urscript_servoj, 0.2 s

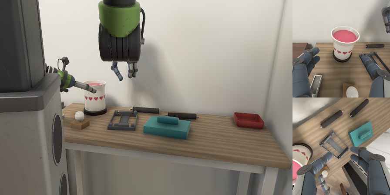R joints 7 9 101 15 -96 136, 500 -279 183, -26 -22 -94, -71 -61 34, 45, tips 0 -32 146, 12 31 147, -12 31 147. L joints -27 -5 87 66 -47 31, 514 -94 128, 75 -43 -50, -50 -86 0, 108, tips 0 63 146, 12 -62 147, -12 -62 147. Torso joints 816. Base. Camera -415 -183 369, 94 -19 -29, -19 -98 2
servoj([0.1222, 0.1632, 1.7573, 0.2577, -1.6781, 2.3716]) # right
rq_move(163) # right
set_thumb([0.000, -0.032, 0.146]) # right
set_index([0.012, 0.031, 0.147]) # right
set_middle([-0.012, 0.031, 0.147]) # right
servoj([-0.4779, -0.0796, 1.5199, 1.1497, -0.8286, 0.5487]) # left
rq_move(37) # left
set_thumb([0.000, 0.063, 0.146]) # left
set_index([0.012, -0.062, 0.147]) # left
set_middle([-0.012, -0.062, 0.147]) # left
set_torso([0.816])
set_base([0.000, 0.000, 0.0000])

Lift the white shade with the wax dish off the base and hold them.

servoj([0.1214, 0.1599, 1.7650, 0.2575, -1.6800, 2.3725]) # right
set_thumb([0.000, -0.031, 0.146]) # right
set_index([0.012, 0.032, 0.147]) # right
set_middle([-0.012, 0.032, 0.147]) # right
servoj([-0.4784, -0.0828, 1.5260, 1.1484, -0.8283, 0.5501]) # left
set_index([0.012, -0.062, 0.146]) # left
set_middle([-0.012, -0.062, 0.146]) # left
set_base([0.001, 0.000, 0.0000])
